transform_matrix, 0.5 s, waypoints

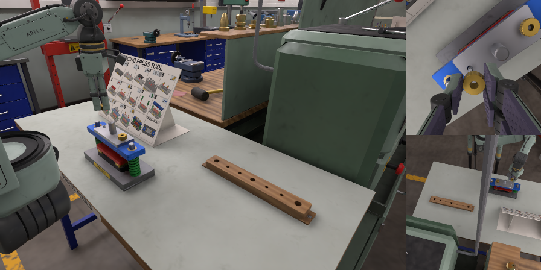R 518 278 207, 0 -1 -100, -62 -78 1, 23. Base. Camera 198 -429 485, 65 60 -47, 68 -73 2
matrix: 0.784 -0.621 0.000 0.518 -0.621 -0.784 -0.008 0.278 0.005 0.007 -1.000 0.207; gripper: 0.023
base: 0.000 0.000 0.000

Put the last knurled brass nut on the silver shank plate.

matrix: 0.801 -0.598 -0.001 0.516 -0.598 -0.801 0.001 0.287 -0.001 0.000 -1.000 0.161; gripper: 0.001
